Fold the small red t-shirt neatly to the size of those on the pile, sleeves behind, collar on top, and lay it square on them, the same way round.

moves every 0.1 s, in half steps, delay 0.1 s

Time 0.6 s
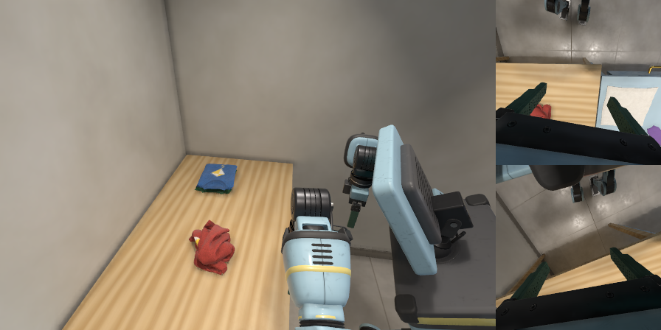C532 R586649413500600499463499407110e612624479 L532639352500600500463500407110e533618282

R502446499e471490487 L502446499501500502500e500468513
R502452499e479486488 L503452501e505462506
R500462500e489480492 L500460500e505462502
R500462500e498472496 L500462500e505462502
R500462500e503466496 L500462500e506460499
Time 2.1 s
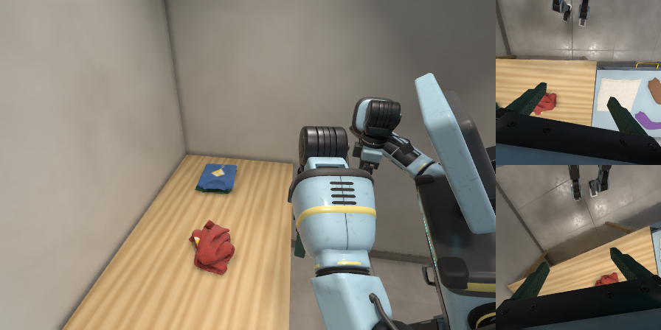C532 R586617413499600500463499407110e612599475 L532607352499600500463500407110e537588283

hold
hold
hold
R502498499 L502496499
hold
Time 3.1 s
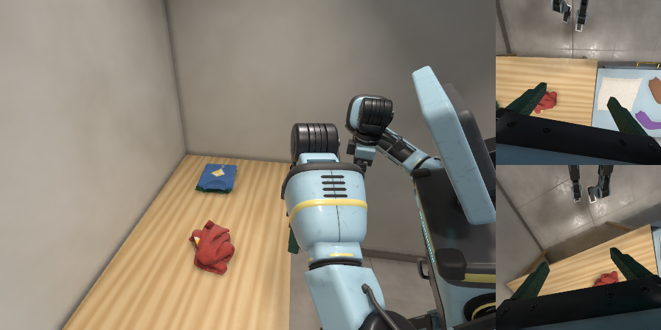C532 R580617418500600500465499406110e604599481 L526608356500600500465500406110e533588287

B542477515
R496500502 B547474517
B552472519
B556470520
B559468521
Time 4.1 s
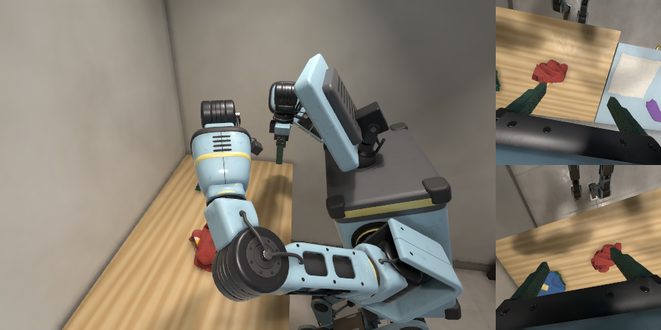C532 R523618456500600499479499402110e538599522 L479608387500600500479500402110e496588320

B548474518
B543477516
B537480513
B530484510
B522488508
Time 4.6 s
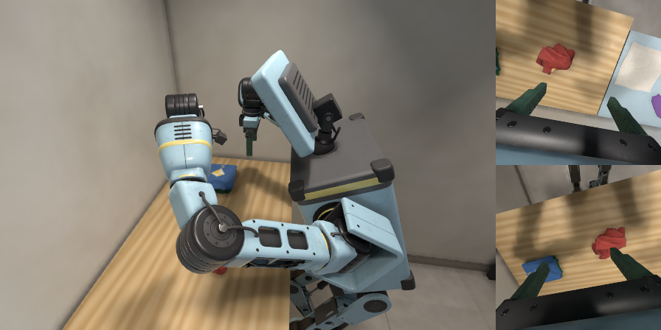C532 R500618468500600499485499401110e512599534 L460608397500600500484500401110e481588330

B513493505
hold
hold
hold
hold
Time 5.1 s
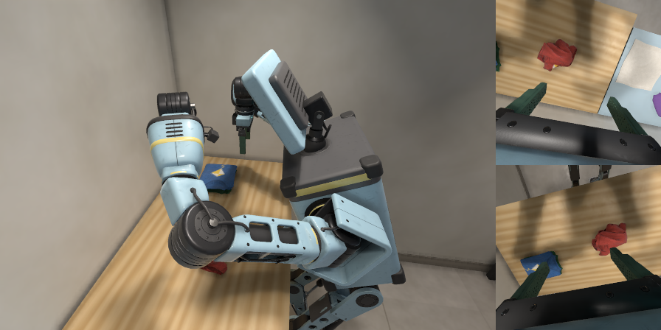C532 R497617469500600499485499401110e508599536 L458608397500600500485500401110e479588331

hold
E500502
E503518
E508543
E512564
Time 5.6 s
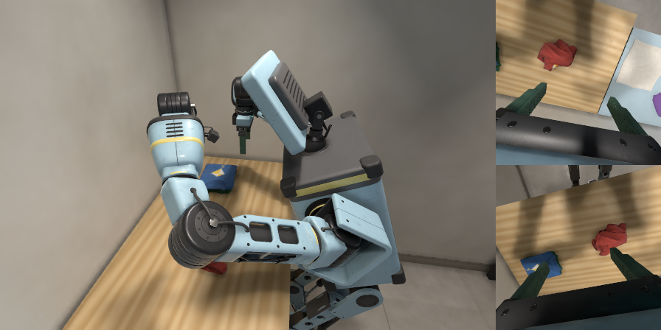C532 R497617469500600499485499401110e508599536 L458608397500600500485500401110e479588332

E512567
E508548
hold
hold
hold
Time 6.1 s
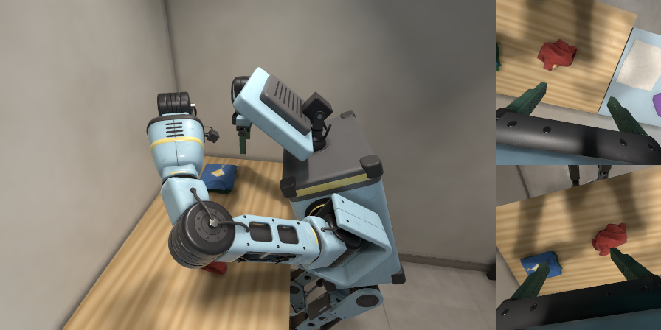C532 R497617469500600499485499401110e508599536 L458608397500600500485500401110e479588332

hold
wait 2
R497510496500508500462 L501506496504500499500
R493520493500516500500e507494505 L505512491508500499500e509504472
R488532488500524500500e511486506 L507520483512500498500
R487540484500530500500e512486508 L509524480516500497500
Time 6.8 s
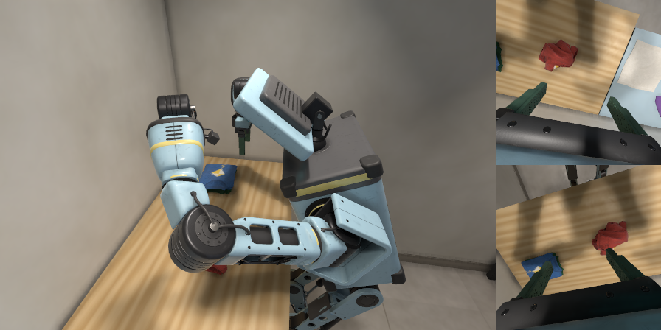C532 R496621468500600499477499403081e509598537 L458610396500600504485504401110e481589326

R485546484500534500500e511484504 L508528478518500497500
R483546485500534500500e509484503 L508526478520500497500
R483544485500534500500e504486497 L510526478518500497500
R485544484500534500500e497496496 L510526478518500497500
R485546484500534502500 L509526480518498497500
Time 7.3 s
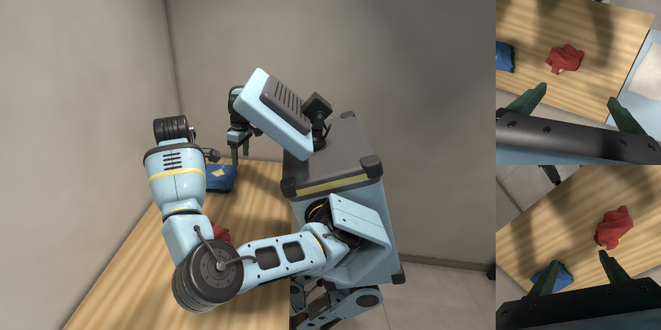C532 R492633464500600500448500415072e510595536 L461617390503598520485520403110e485599313

R485546484500534500500 L508526478518498497500
R483544485500534500500 L508526478518500497500
R483544485498534500500 L508526478518500497500
R485546484500534500500 L510526478518500497500
R485546486500534502500 L510526478518500497500
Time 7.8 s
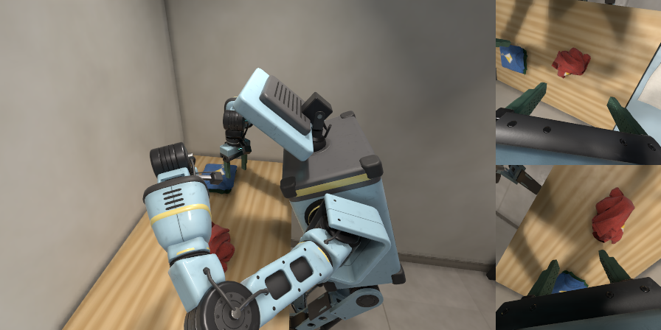C532 R487645460500600499423500436072e506599533 L463624384505593537487537408110e492608300

R483544485500534502500 L508526478518500499500
R483544485500534500500 L508526478518500497500
R483546485500534500500 L510524478518500497500
R485546484500534500500 L508524478518500497500
R485544484498534500500 L508524478518500497500
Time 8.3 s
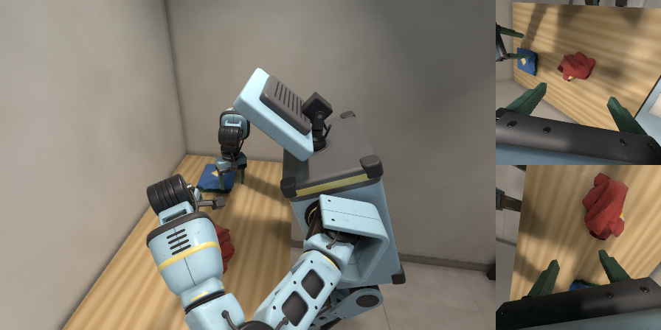C532 R483658456500600500407500464072e501604529 L466631379507585552488552416110e503616290

R483544485498534500500 L508526478518500497500
R483546485500534500500 L510526478518500499500
R485546484500534502500 L510524478518498497500
R485546484500534502500 L508524476518498497500
R485546484500534500500 L508526476518500497500
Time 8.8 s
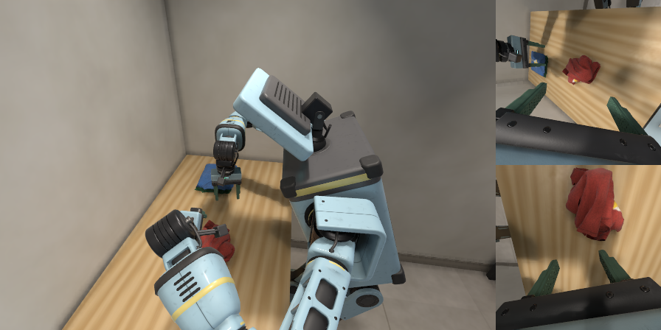C532 R479671452500600500400500496072e497610525 L468638373509575566490566426110e516620282

R483544485500534500500 L508524478518500497500
R483544485500532500500 L508524478518500497500
R483546485500534500500 L510524476518500499500
R485544484500532500500 L510524476516500499500
R488536488500526500500 L507520483514500498500
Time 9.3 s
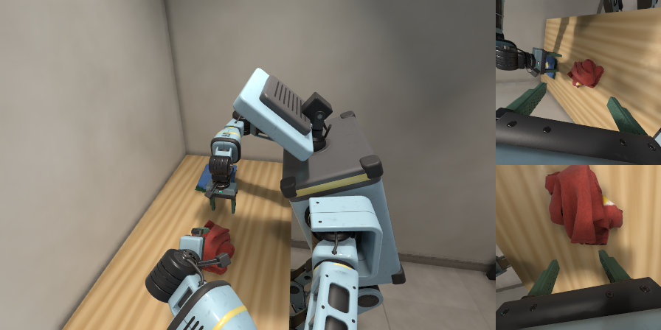C532 R474683447500600500404500528072e494617520 L471644366510562577491578438110e528621278

R492526491500520502500 L504514487510500498500
R495512497
hold
R500500500
hold
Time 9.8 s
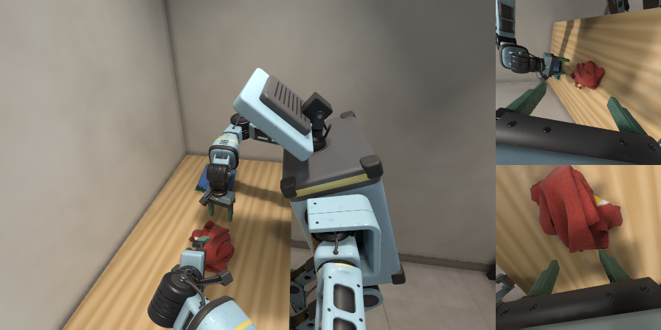C532 R473688446500600500408500539072e493619518 L472647364511558581492582443110e530621277

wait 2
R500502500
R500506500
R500510500
R500512498
R500512498
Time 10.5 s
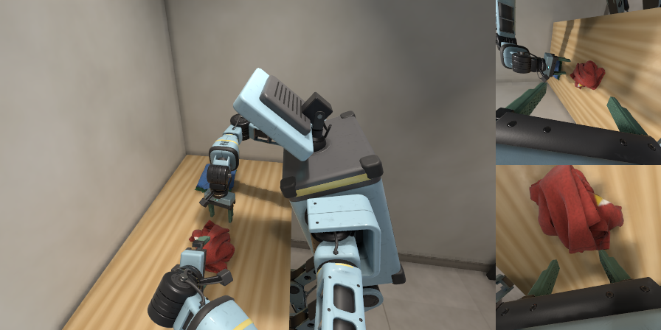C532 R473690446500600500408500538072e493620518 L472647364511558581492582443110e530621277

R500512500
R500512500
R500512500
R502512498
R502510498
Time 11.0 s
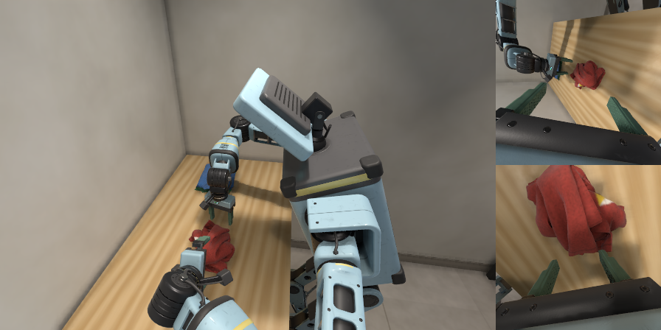C532 R473693446500600500408500538072e492622518 L472647364511558581492582443110e530621277

R500510500
R500512500
R500512500
R500512500
R500512500
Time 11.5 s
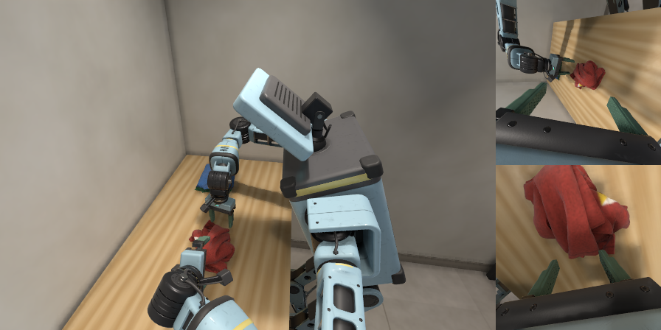C532 R473696445500600500408500538072e492624517 L472647364511558581492582443110e530621277

R500512500
R500510500
R500510498
R500510498498502500500
R500512500
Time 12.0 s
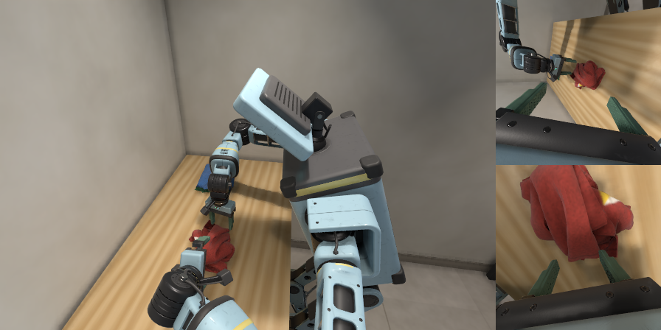C532 R473699445500600500408500539072e492625517 L472647364511558581492582443110e530621277

R500512500
R500512500
R502512500
R502512500
R500510498
